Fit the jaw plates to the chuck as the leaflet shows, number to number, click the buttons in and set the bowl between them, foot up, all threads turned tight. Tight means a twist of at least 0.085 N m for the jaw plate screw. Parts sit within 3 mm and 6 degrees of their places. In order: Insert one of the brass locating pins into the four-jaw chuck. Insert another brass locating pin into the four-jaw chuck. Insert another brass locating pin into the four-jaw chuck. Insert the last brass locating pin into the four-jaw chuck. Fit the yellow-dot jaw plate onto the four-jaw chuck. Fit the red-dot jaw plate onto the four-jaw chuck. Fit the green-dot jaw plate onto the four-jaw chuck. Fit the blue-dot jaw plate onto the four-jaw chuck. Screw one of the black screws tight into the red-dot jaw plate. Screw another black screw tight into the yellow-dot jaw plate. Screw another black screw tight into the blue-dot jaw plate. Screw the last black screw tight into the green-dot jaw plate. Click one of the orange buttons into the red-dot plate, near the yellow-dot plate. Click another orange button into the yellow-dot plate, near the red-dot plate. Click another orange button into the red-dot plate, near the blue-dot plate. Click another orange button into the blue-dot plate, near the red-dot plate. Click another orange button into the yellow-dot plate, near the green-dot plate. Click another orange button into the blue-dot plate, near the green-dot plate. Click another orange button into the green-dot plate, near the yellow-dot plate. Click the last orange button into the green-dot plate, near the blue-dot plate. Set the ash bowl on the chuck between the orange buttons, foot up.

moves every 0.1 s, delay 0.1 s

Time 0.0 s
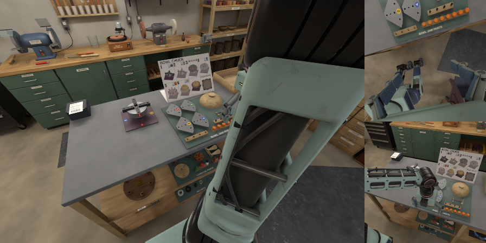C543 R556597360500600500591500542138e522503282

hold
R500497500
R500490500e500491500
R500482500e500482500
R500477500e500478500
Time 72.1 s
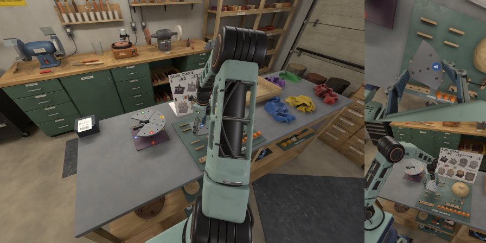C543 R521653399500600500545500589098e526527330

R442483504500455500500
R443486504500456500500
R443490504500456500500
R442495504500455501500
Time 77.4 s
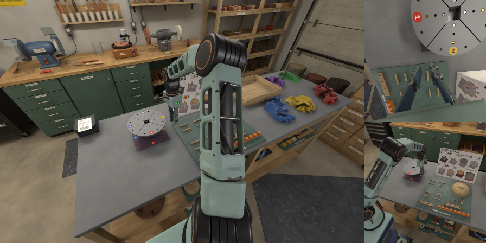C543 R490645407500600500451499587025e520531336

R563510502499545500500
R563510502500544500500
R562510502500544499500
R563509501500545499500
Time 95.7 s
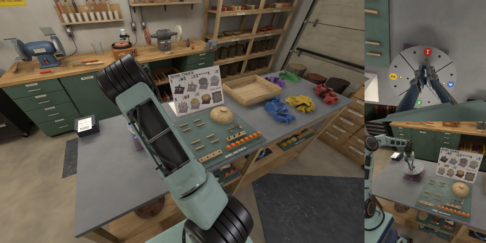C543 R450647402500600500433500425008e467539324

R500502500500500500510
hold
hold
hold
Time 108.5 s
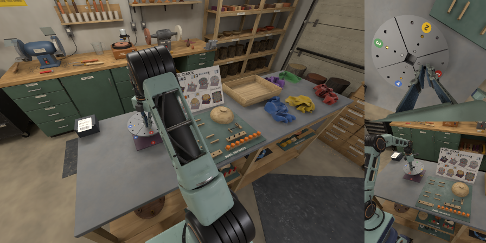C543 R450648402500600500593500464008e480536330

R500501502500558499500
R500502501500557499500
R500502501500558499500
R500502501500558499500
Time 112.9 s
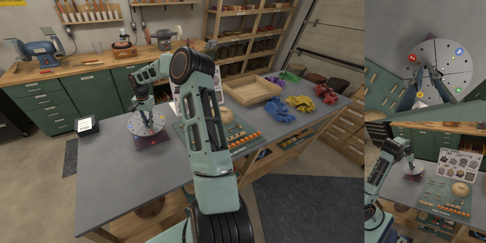C543 R450648402500600500402500522018e504540342

hold
hold
hold
hold
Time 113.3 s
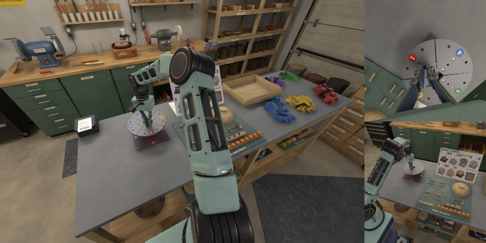C543 R450648402500600500402500520008e504540342

R500500500500502500500
R500500500500512500500
R500500500500524500500
R500500500500538500500
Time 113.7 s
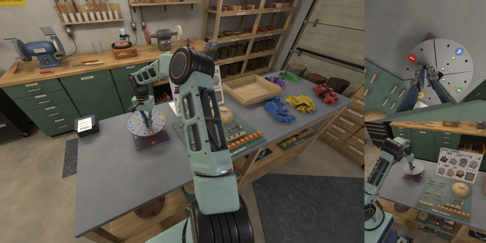C543 R450648402500600500404500528008e503540342

R500500500500549500500
R500500500500554500500
R500500500500556500500
R499500500500556500500
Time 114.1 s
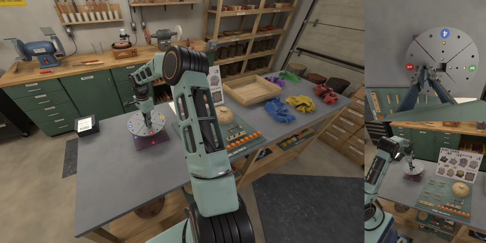C543 R450648402500600500442500581008e498538339

R499500500500554500500
R499500501500554500500
R499500501500556500500
R499500501500556500500
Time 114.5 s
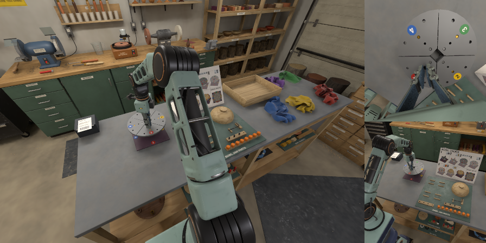C543 R450648402500600500521500598008e492536336

R499500501500555500500
R499501501500555500500
R499501501501555500500
R499501502501555500500
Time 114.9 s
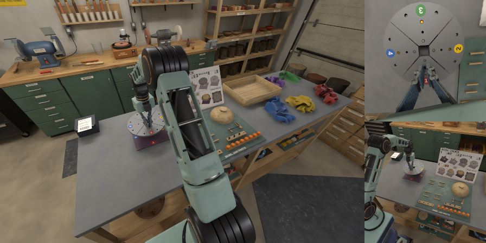C543 R450648401500600499587500550008e487536333

R499501502500556500500
R499501502500556500500
R500501502500555500500
R500501502500555500500
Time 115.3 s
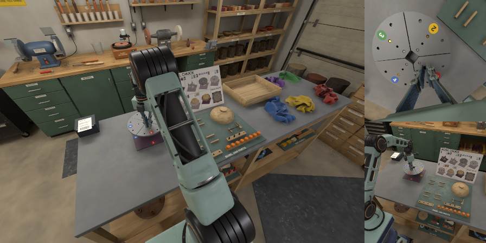C543 R450648402500600499595500470008e481536330

R500501502500556500500
R500501501500556499500
R500502501500555499500
R500502501500554499500
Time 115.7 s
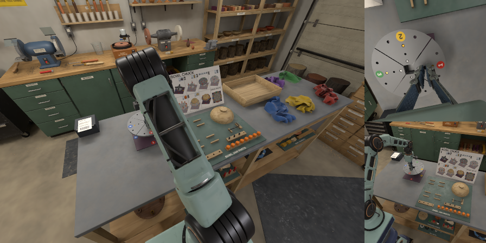C543 R450648402500600499542500409008e475537328

R500502501500554500500
R500502501500545500500
R501502501500533499500
R501502500500518499500
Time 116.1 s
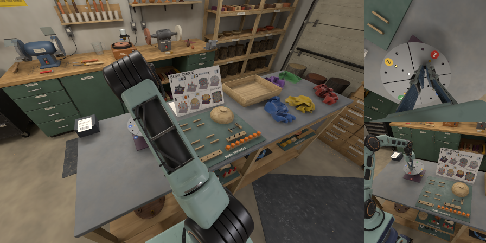C543 R450648402499600500469500405009e470539325

hold
hold
R501502500500500500511
hold
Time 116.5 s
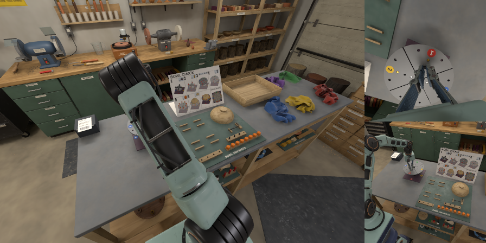C543 R450648402500600500454500411009e468539324

hold
hold
hold
R500501500
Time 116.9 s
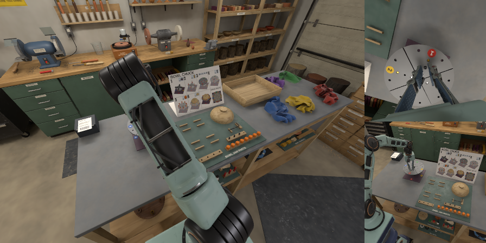C543 R450648402500600500454500411020e468539324

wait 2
R500490500
R504480500500499500504
R522481501500493500500
R543490501500487500500
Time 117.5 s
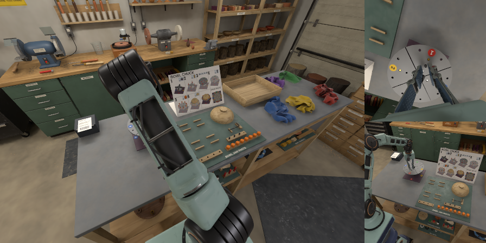C543 R452643402500600501456501410022e469537323

R557499503500484500500
R562504502500481500500
R564507502500480500500
R565508502500481500500
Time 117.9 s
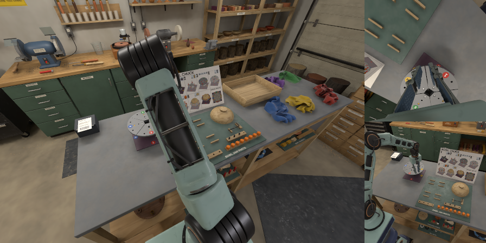C543 R476643402500600500480500402024e480530324

R565510502500481500500
R564511502500480500500
R562511502500480499500
R563511503500481499500e536502513
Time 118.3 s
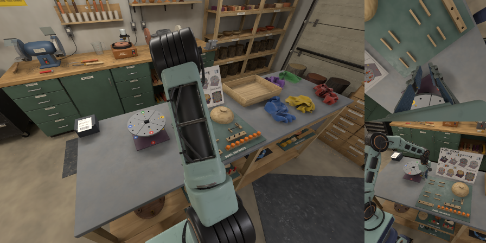C543 R504647403499600500509500400024e494528329

R564512502500481500500
R565512503500481500500
R564512502500480500500
R563512502501480499500
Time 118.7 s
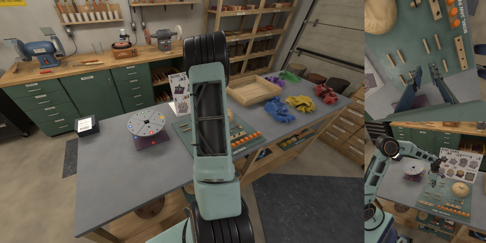C543 R532652404500600500537500407024e510530334

R565511502501481499500
R564511502500481500500
R564511503500481500500
R563512502501481500500
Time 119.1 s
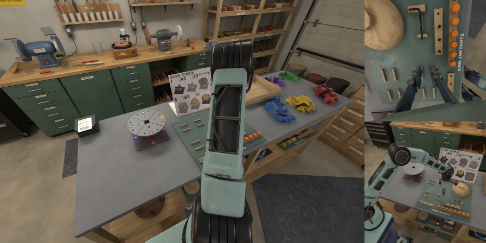C543 R560657404500600499562500422024e527535338

R560511502501482499500
R554510501501484499500
R540507502501488499500
R526504501500492499500
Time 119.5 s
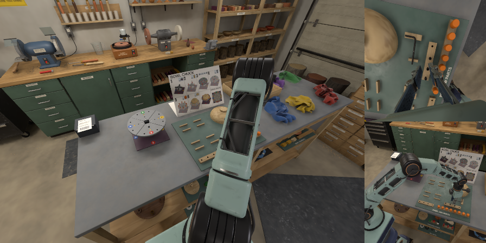C543 R582662404500600500579500438024e543544340

R512502500
R503501500500499500500
hold
hold
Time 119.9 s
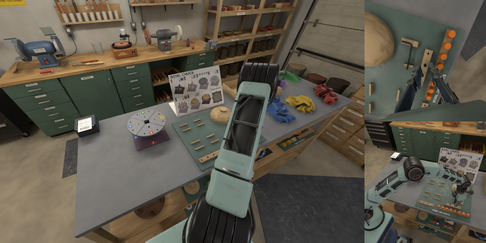C543 R589663405500600500583500444024e548548341

hold
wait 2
R500505501
R500511501
R499514500
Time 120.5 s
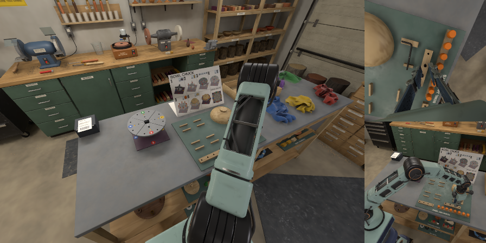C543 R589664405500600500583500444024e548548341

R500511500
R500507500
hold
hold
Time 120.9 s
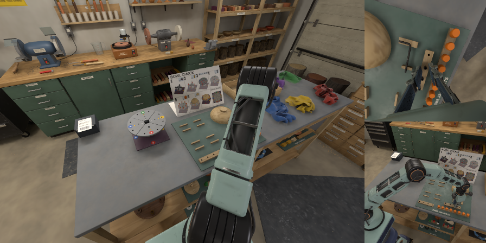C543 R589668405500600499583500444024e548551342

R500499500501500500476
hold
hold
hold
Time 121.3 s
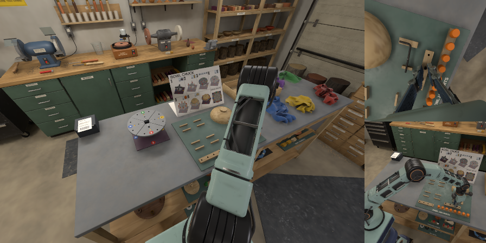C543 R589668405500600500583500444010e549550342

hold
hold
hold
hold
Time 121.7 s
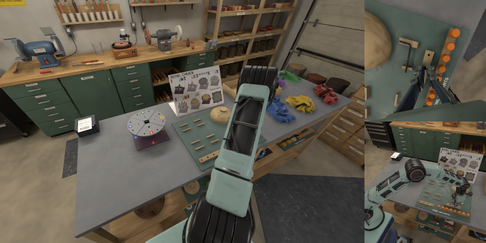C543 R589668405500600500583500444008e549550342

R500490500
R498479500500499500500
R489472500500492500500
R476473501499483500500
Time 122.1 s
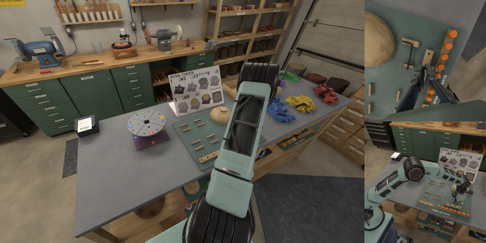C543 R588662405500600501584500446008e548548341

R461480503499471499500
R449486505500462499500
R442489505500457500500
R441489505499456500500
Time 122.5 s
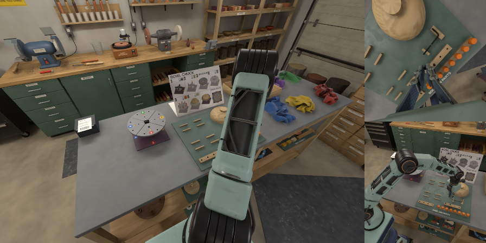C543 R570654407501600501599499490008e541539337

R440489506499455500500
R440489505499456500500
R440488505500455501500
R440489505500455501500
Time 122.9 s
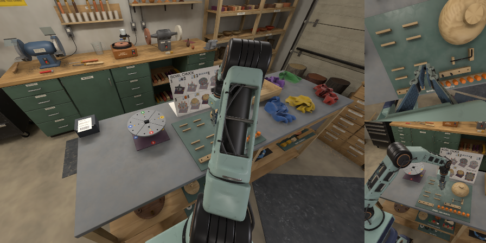C543 R544649409501600500584499555008e533533335

R440488506500455500500
R440489505500456500500
R441489505500456501500
R440489506500455501500
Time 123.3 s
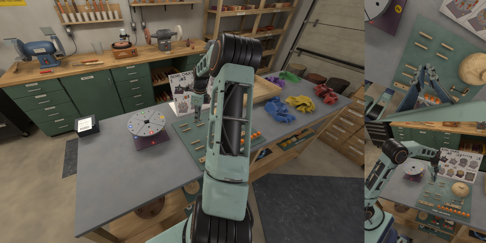C543 R517644412500600500530500595008e526531335

R441489506500456500500
R439489505500455500500
R440490505500456500500
R442492505500456500500
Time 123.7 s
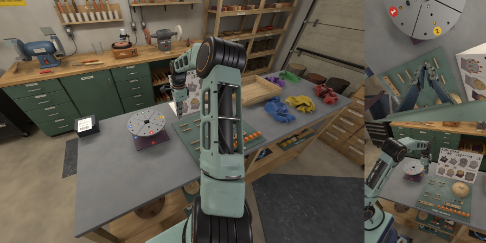C543 R491639414500600500464500593008e519533337

R442495506500457500500
R444497505500458500500
R452498504500464501500
R463499503500472501500
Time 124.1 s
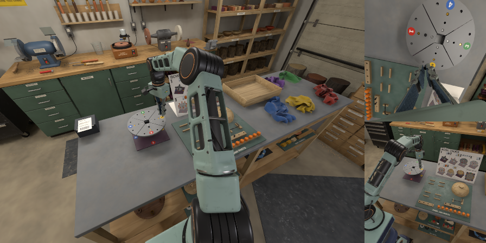C543 R467637417501600499416501553008e510541343

R475499503501481501500
R483500502501487500500
R492500501500494500500
R497500500
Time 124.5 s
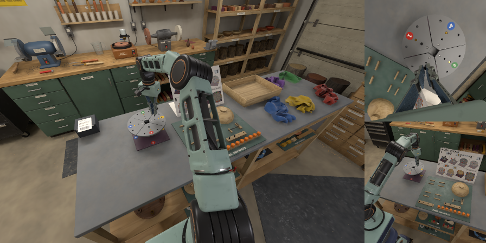C543 R456637418500600500404500529008e503546346

R500500500500500501500
hold
hold
hold
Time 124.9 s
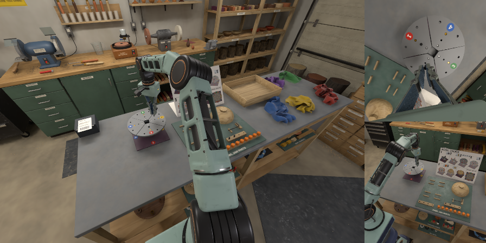C543 R456637418500600500404500529008e503547346

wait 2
R501509500
R501517500
R500518500
R500513500
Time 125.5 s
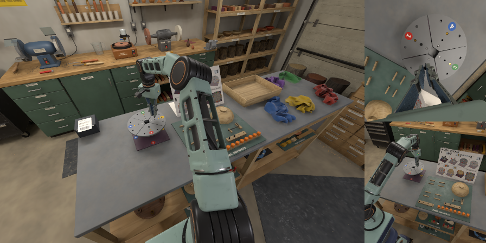C543 R456641418500600500404500529008e503548347

R500507500
R500503500
hold
hold
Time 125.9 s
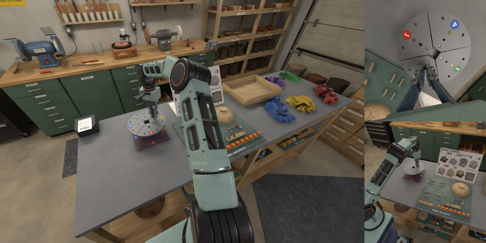C543 R456644418500600500404500529008e503549347

R500506500
R500511500
R500509500
R501502500500502499500
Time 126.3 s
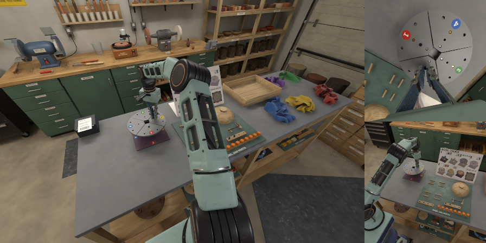C543 R456647418499600500404499529008e503550348

R501501500500512499500
R501501500500525500500
R501501500500540500500
R501501500500551500500e493497497
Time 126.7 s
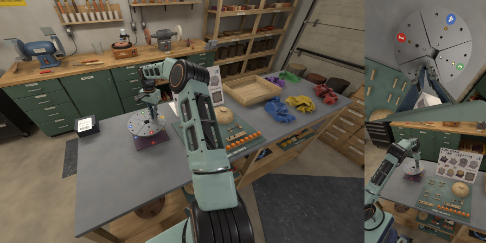C543 R456647418500600500411500546008e502550347

R501501500500557500500
R501501500500559500500
R501501499499558500500
R501501499499558500500
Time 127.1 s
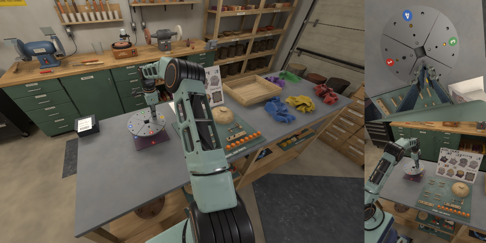C543 R456647418500600500473499596008e498548346

R501502499500558500500
R501502499500559500500
R500502499499558500500
R500502499499558500500
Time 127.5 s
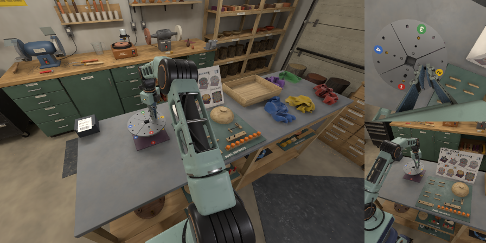C543 R456647418499600501557499582008e493546343

R500502498499559500500
R500502498499558500500
R500502498499557500500
R500502498499557500500
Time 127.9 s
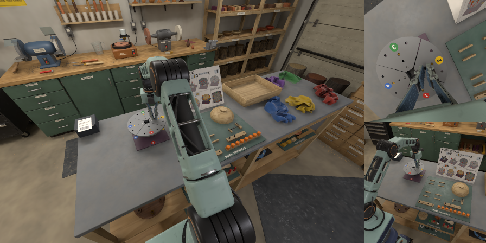C543 R456647418500600501600500509008e488546341

R500502498499558500500
R499502498499558500500
R499502498499558500500
R499502498499558500500
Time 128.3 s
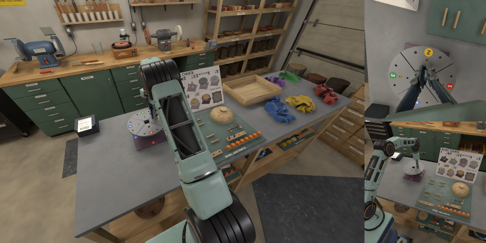C543 R456647418500600501571500430008e483546339

R499503498499559500500
R499503498499559500500
R499503498499559500500
R499503498499556500500
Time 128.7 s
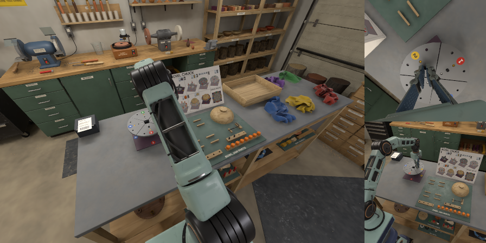C543 R456647418500600500492500400008e477547337

R499503498500546500500
R499503498500532500500
R499503498499518500500
hold
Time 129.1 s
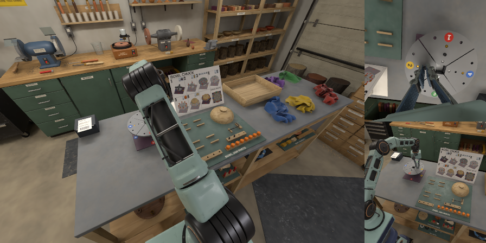C543 R456647418500600501431501428008e474548336

hold
R499503498499499500510
hold
hold
